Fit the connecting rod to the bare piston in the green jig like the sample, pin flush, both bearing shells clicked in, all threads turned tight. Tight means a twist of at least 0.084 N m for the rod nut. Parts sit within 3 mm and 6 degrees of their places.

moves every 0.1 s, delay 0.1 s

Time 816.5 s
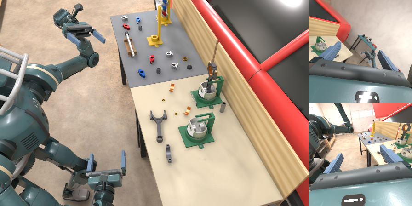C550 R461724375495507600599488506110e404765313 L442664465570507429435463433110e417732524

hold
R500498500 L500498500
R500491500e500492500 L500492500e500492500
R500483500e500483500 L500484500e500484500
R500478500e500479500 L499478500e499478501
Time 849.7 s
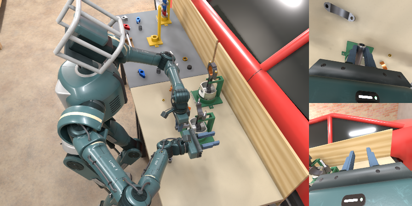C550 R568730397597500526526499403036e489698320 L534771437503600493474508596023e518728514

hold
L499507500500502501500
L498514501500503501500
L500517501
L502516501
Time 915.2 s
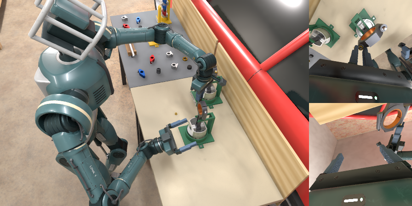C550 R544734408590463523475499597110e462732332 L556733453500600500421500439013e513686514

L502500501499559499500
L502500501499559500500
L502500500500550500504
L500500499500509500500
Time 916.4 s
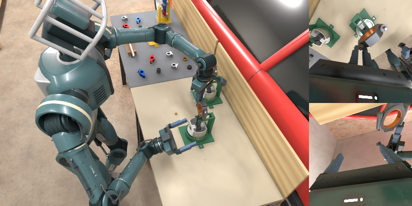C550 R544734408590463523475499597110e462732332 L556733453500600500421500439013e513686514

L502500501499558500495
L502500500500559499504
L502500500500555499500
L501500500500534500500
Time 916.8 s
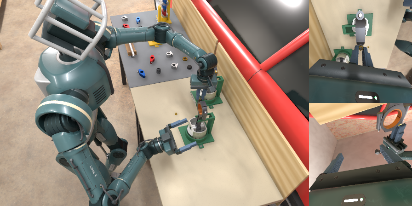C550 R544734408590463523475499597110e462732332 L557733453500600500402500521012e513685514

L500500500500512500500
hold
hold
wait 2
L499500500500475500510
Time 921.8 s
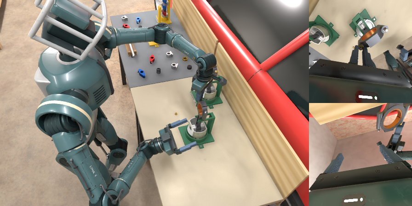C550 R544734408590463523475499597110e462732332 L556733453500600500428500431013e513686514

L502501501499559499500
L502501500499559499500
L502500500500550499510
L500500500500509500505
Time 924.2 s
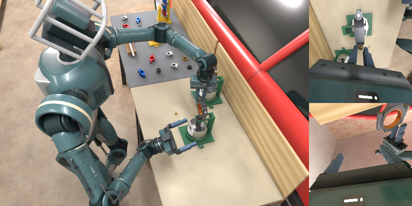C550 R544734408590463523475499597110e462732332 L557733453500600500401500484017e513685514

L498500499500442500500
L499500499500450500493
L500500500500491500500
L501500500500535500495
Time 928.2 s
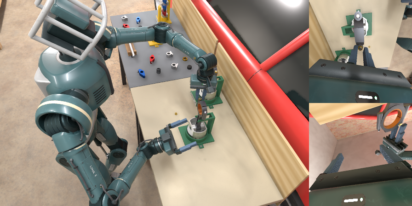C550 R544734408590463523475499597110e462732332 L557733453500600500401500487018e513685514

L499500499501447501500
L499500499500451500493
L499500499500470500500
L499500500500489500495
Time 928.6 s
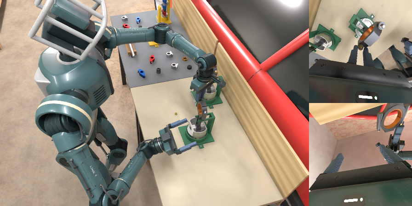C550 R544734408590463523475499597110e462732332 L556733453500600500435500424014e513686514

hold
L500500500500501500495
L500500500500501500504
hold
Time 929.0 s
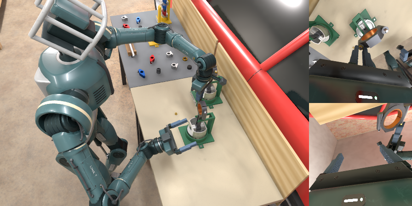C550 R544734408590463523475499597110e462732332 L556733453500600500439500421013e513686514

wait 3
L501500500500525500500
L501500501500546500500
L501500500500534500504
hold
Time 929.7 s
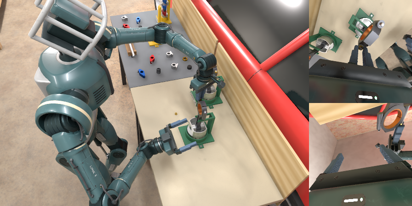C550 R544734408590463523475499597110e462732332 L557733453500600500412500452014e513685514

hold
hold
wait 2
L500500500500500500510
L500500500500500500506
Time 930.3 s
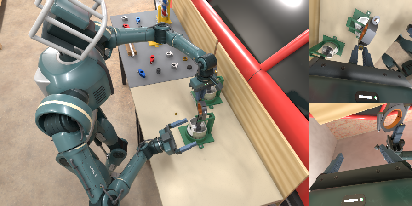C550 R544734408590463523475499597110e462732332 L557733453500600500411500455014e513685514

hold
hold
L500499500
L500496500
L500491500499500500508
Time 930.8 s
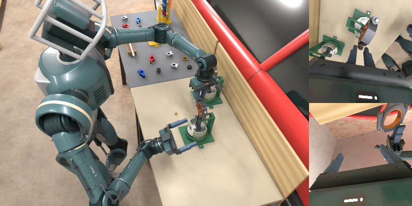C550 R544734408590463523475499597110e462732332 L557732453500600500411500455020e513685514

L500486500
L500485500
L500488500
L500492500
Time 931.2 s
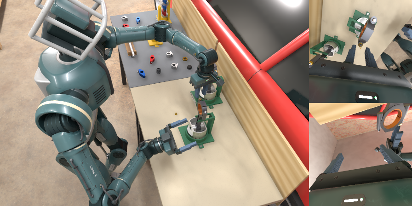C550 R544734408590463523475499597110e462732332 L557727453500600500411500455028e513682514

hold
hold
hold
L493505507
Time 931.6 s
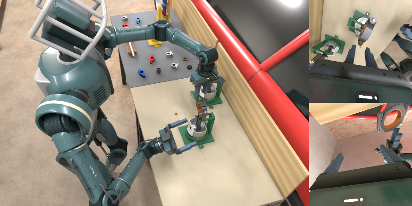C550 R544734408590463523475499597110e462732332 L557726453500600499411500455028e513682514

L486512514501501499500
L481526522502506498500
L478538526502511498500
L477545527502515498500
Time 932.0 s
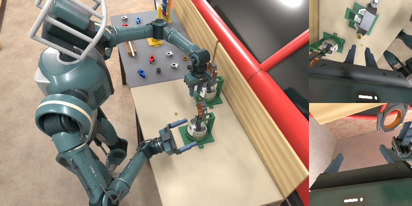C550 R544734408590463523475499597110e462732332 L549736462502600501407503463028e508687525

L478548525502517498500
L480550522502519499500
L482552519501520500500
L485553516499519502500
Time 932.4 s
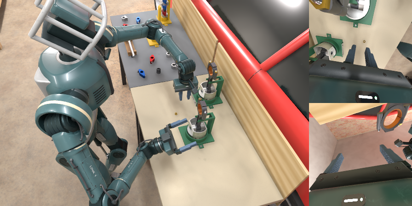C550 R544734408590463523475499597110e462732332 L540759472504600503400505492028e500696535

L487552512498518503500
L491546508499513503500
L495538505499508502500
L498527502
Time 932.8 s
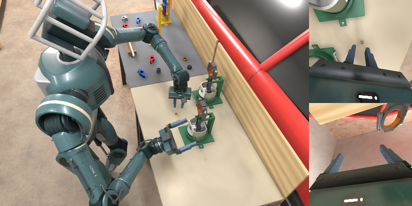C550 R544734408590463523475499597110e462732332 L536779476500600500401500512028e496703537

L499517501
L500508500
hold
L500500500
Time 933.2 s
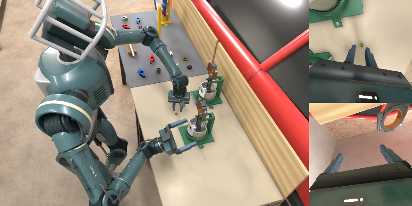C550 R544734408590463523475499597110e462732332 L535784476500600500401500513028e496705536

hold
L500500500
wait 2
L498507500500489500500
L496515500500479500500
L497520500500484500500
L499521500
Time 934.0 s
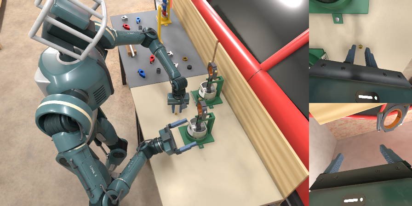C550 R544734408590463523475499597110e462732332 L534788476500600500400500494028e495707536

L500517501
L500512500501500500472
L500506500
hold
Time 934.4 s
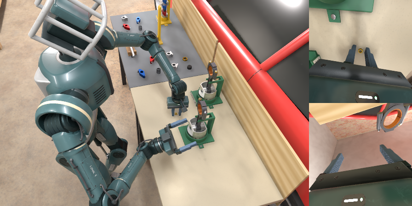C550 R544734408590463523475499597110e462732332 L534794476500600500400500492019e495711534

hold
hold
hold
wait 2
L499491497
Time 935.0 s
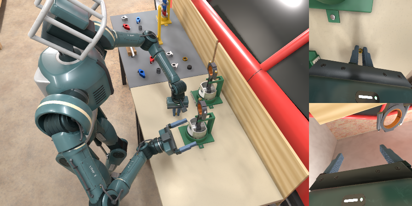C550 R544734408590463523475499597110e462732332 L534794476500600500400500492012e495711534

L497476493499499500500
L495459486499493500500
L493449478500486501500
L496446473501481501500
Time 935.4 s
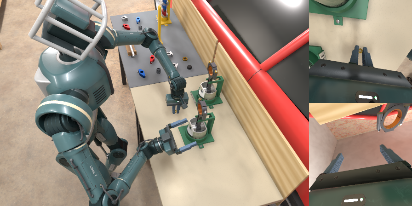C550 R544734408590463523475499597110e462732332 L532781471500600499401500484012e496707535

L498447471500477501500
L502448470500475501500e518484482
L507449470500475500500e520483477
L513450469500474500500e521482472
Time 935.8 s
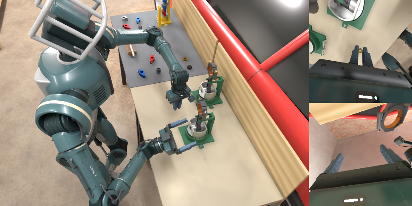C550 R544734408590463523475499597110e462732332 L533755457500600500415500447012e504699527

L518451469500474501500
L524453471500475501500
L529456473500475500500
L535460474500475500500
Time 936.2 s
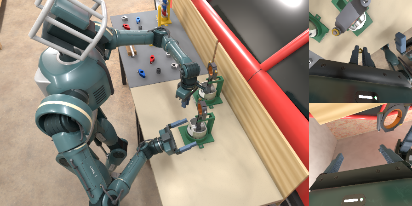C550 R544734408590463523475499597110e462732332 L543734444500600500442500418012e513690512

L540465476500477500500
L539477481500484500500
L535488486500491499500
L525501493
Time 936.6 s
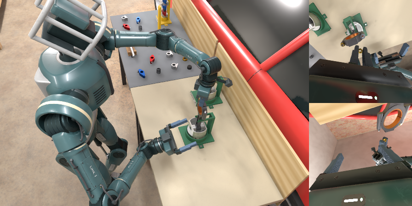C550 R544734408590463523475499597110e462732332 L559722435499600500466500406012e516682495

L514508497
L506508499
L502504500
hold
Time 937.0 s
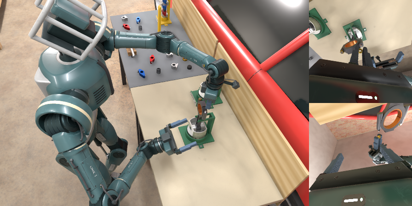C550 R544734408590463523475499597110e462732332 L563724434500600500466500406012e516682492

hold
hold
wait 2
L499509498500502500500
L498516497500504500500
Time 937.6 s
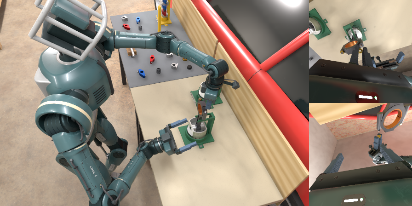C550 R544734408590463523475499597110e462732332 L563725434500600500465500406012e516682492

L498515498
L499511499499505500500
L500507499499522500500
L499504498500541500500
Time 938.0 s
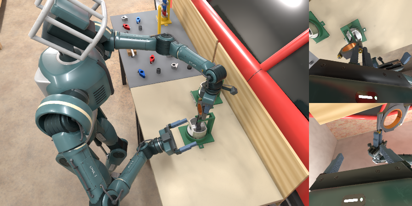C550 R544734408590463523475499597110e462732332 L563731433500600500449500414012e516685492

L498503498500549499500
L498503499499551499500
L499502499499551500500
L498501499499551500500
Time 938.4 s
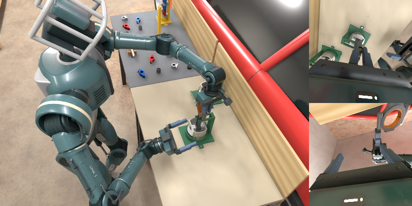C550 R544734408590463523475499597110e462732332 L562733433500600500404500474012e516685492

L497501499499551499500
L498502500499552499500
L498502501499551500500
L498503501499547500500
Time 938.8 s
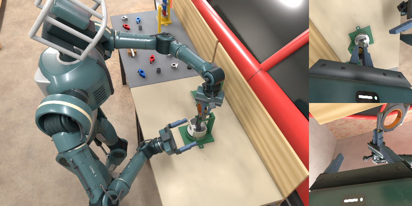C550 R544734408590463523475499597110e462732332 L561733432500600500413500550012e516684493

L499503501500530499500
hold
hold
hold
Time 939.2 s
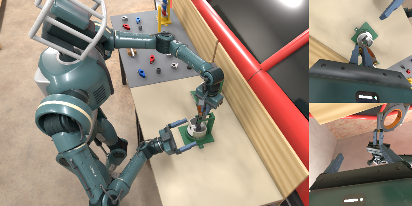C550 R544734408590463523475499597110e462732332 L561733433500600500429500571012e516684493

L501501500500477501510
L502499500500454501505
L502499501501445501500
L502499500501444501500
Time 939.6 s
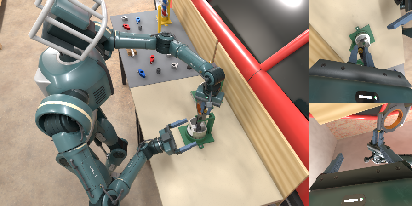C550 R544734408590463523475499597110e462732332 L561733433500600500403500523017e516684493

L502499500500446501500
L502499500501445500500e499505499
L502500501501445500500
L501501501501446501500
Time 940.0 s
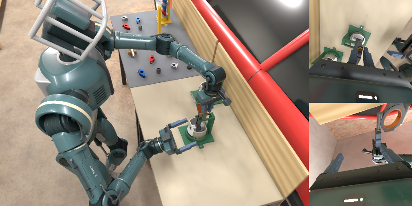C550 R544734408590463523475499597110e462732332 L562732433500600500418500443017e516685492

L502500502500445501500
L501500501500453500493
L500500500500494500500
L499500499500537500500
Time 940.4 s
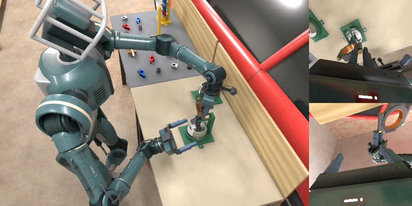C550 R544734408590463523475499597110e462732332 L563732433500600499463500407014e516686492

L498500500500555499495
L498500501500558499500
L498500503499559499495
L498500503499559500500
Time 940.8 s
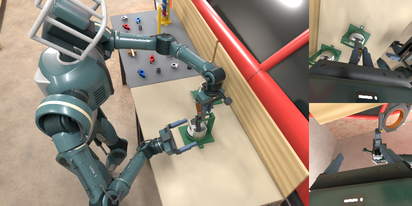C550 R544734408590463523475499597110e462732332 L562732433500600499403500474013e516685493

L498500504500559499500
L498500505500559499500
L498499505500558499500
L499499505500550499510
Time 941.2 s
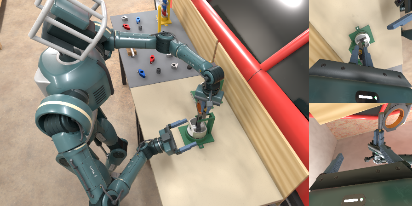C550 R544734408590463523475499597110e462732332 L560732433500600499420500560013e516684495

L500499503501509500504
L501499502501465501500
L501499501501445501500
L502499501501440501500
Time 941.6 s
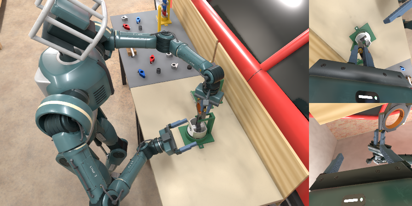C550 R544734408590463523475499597110e462732332 L561732434500600499411500545017e516683495

L502500500501441501500e500506496
L502501500501441501500
L502501501501441501500
L502500501501441501500
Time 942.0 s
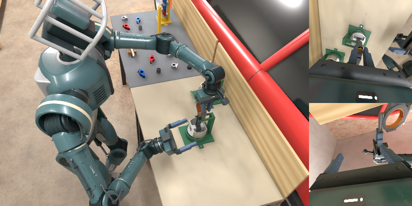C550 R544734408590463523475499597110e462732332 L562732434500600500415500448017e516685494

L501500501501441501500
L501500502501450500493
L500500501500492500500
L498500500500535500494
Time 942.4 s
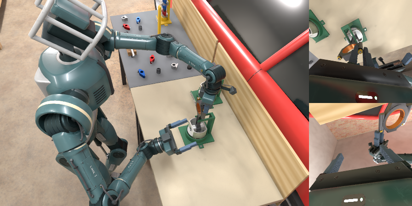C550 R544734408590463523475499597110e462732332 L562732434500600499457500410013e516686494

L498500501500555499495
L498500501500559499500
L498500502500560499500
L499500503500560500500
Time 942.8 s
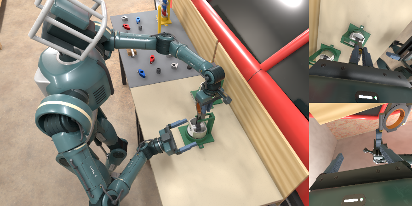C550 R544734408590463523475499597110e462732332 L561732433500600499404500474012e516685494

L499500504500560500500
L499500504500560499500
L499500504500560499500
L499500504500552499510
